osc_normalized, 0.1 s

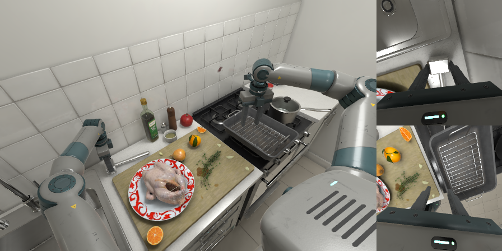R 520 -387 229, -1 0 -100, -37 -93 0, 56. L 805 269 42, 0 8 -100, 100 -3 0, 62. Base. Camera 111 161 788, 66 -35 -67, -50 -86 -4

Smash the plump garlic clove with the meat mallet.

[0.000, 0.000, 0.000, 0.000, 0.000, 0.000, 0.12, 0.000, 0.000, 0.056, 0.000, 0.000, 0.000, 0.20, 0.000, 0.000, 0.000]
